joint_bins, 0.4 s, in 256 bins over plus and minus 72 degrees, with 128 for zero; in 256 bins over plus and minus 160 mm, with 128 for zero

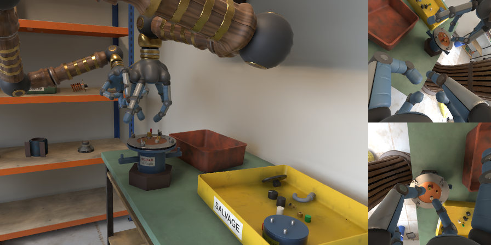R joints 23 72 -91 124 75 -100 154, 458 43 212, 0 -1 -100, 59 -81 1, 31, tips 0 -27 179, 145 0 158, 0 23 179, -146 0 158. L joints 87 47 -81 113 101 -99 111, 499 291 219, -11 -76 -65, -10 -64 76, 14, tips 0 0 178, 34 0 132, 0 -34 132, -34 0 132. Torso joints 398. Base. Camera 16 -762 401, 57 79 -22, 82 -58 4

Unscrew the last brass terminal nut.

128 128 128 128 128 128 128 31 128 127 128 129 128 128 128 125 127 128 128 127 128 128 128 128 128 128 128 18 128 128 128 128 128 128 128 128 128 128 128 128 128 128 128 128
